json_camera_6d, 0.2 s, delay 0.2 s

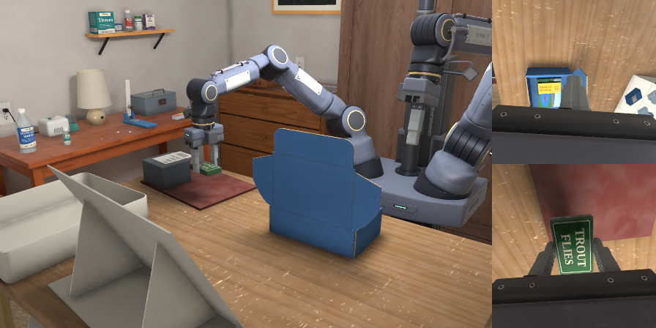R -121 6 1371, 1 94 33, 75 -23 62, 54. L 352 -53 973, -14 98 12, -58 2 -81, 0. Base. Camera 570, -1 -94 -33
{"right": {"position": [-0.121, 0.006, 1.371], "rotation": [-0.664, -0.242, 0.707, 0.747, -0.227, 0.624], "gripper": 0.054}, "left": {"position": [0.352, -0.053, 0.973], "rotation": [0.802, 0.185, -0.569, -0.581, 0.019, -0.813], "gripper": 0.000}, "base": [0.000, 0.000, 0.000]}

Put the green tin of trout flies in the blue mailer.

{"right": {"position": [-0.034, 0.011, 1.329], "rotation": [-0.736, -0.219, 0.640, 0.677, -0.251, 0.692], "gripper": 0.051}, "left": {"position": [0.352, -0.053, 0.973], "rotation": [0.802, 0.185, -0.569, -0.581, 0.019, -0.813], "gripper": 0.000}, "base": [0.000, 0.000, 0.000]}
